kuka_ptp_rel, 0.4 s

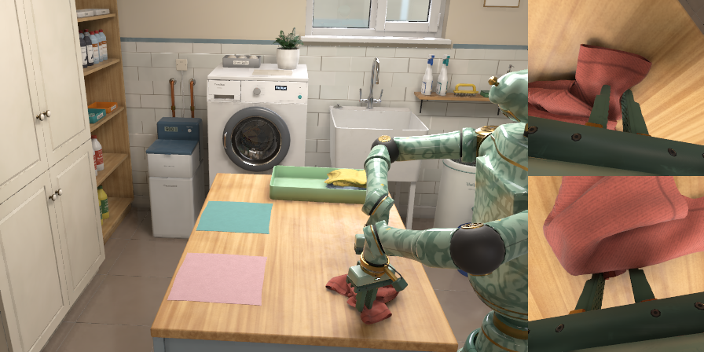R joints 90 16 -103 98 -119 75 -27, 429 19 15, 0 21 -98, 100 -1 0, 33. L joints 100 39 -114 106 103 -69 23, 472 155 20, 7 -14 -99, 89 45 0, 17. Torso joints 321. Base. Camera 668 1228 778, 6 -93 -36, -100 -7 1

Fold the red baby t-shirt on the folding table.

R: PTP_REL {A1 -0.01, A2 0.16, A3 0.03, A4 0.04, A5 0.14, A6 0.01, A7 -0.15}
R: GRIP(22.6)
L: PTP_REL {A1 0.09, A2 0.03, A3 -0.14, A4 0.69, A5 -0.43, A6 0.07, A7 1.21}
L: GRIP(8.2)
